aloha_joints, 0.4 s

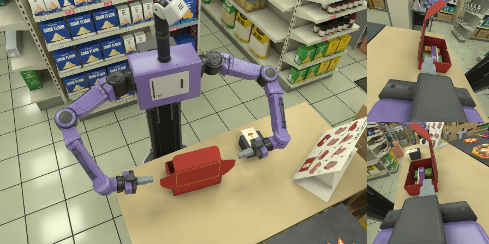R joints 86 67 66 90 16 -72 -95, 494 -209 976, 2 97 -25, 100 -2 0, 0. L joints 70 67 87 82 10 -84 -85, 503 240 977, -2 -97 -25, -100 2 0, 0. Torso joints 795. Base. Camera 1171 -248 2181, -61 18 -77, 30 95 -1
[1.219, 1.163, 1.518, 1.429, 0.183, -1.460, -1.481, 0.00, 1.499, 1.168, 1.145, 1.572, 0.282, -1.252, -1.650, 0.00, 0.795, 0.000, 0.000, 0.000]

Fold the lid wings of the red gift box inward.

[1.233, 1.082, 1.518, 1.330, 0.195, -1.485, -1.458, 0.00, 1.491, 1.092, 1.156, 1.482, 0.313, -1.273, -1.634, 0.03, 0.795, 0.000, 0.000, 0.000]
